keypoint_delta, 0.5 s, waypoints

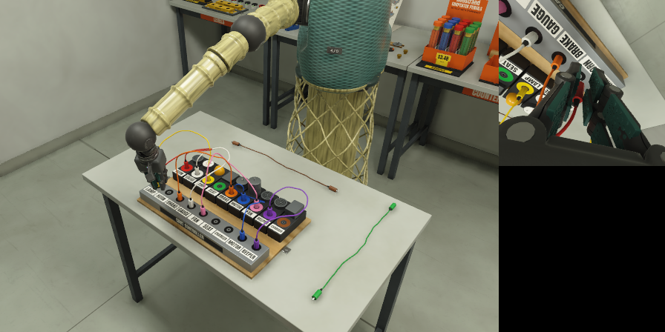R -305 879 1086, 5 95 30, -99 1 15, 14. Base. Camera 1034, -1 60 80, 100 1 0

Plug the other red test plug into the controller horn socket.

R506552536489498506517498502 B500500500
